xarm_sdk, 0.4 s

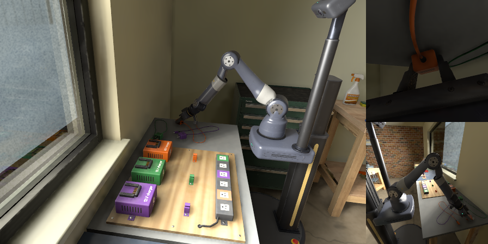R 632 -195 20, 61 -35 -71, 50 87 0, 39. Base. Camera 447 1289 693, 10 -91 -41, -99 -13 4
arm.set_servo_cartesian([631.7, -195.4, 20.2, -179.7, 44.6, 150.2])
arm.set_gripper_position(303)
base.move(0.0, 0.0, 0.0)

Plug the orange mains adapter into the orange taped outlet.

arm.set_servo_cartesian([627.8, -193.3, 34.1, -179.6, 44.6, 150.3])
arm.set_gripper_position(230)
